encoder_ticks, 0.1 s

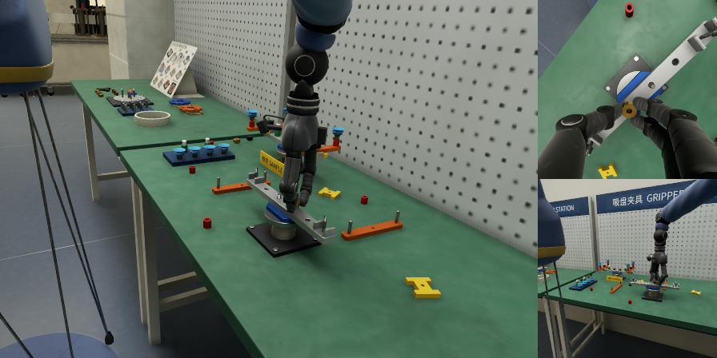R joints 91 69 -112 121 -72 -11 98, 565 -441 109, 0 -1 -100, 74 68 0, 12, tips 0 -18 176, 15 17 178, -15 15 177. Torso joints 835. Base. Camera 152 -1046 446, 46 80 -38, 88 -48 6
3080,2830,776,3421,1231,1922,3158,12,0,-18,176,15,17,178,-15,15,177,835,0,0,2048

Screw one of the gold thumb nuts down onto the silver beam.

3072,2831,785,3423,1229,1920,3424,0,0,0,168,15,4,172,-15,3,172,836,0,0,2048
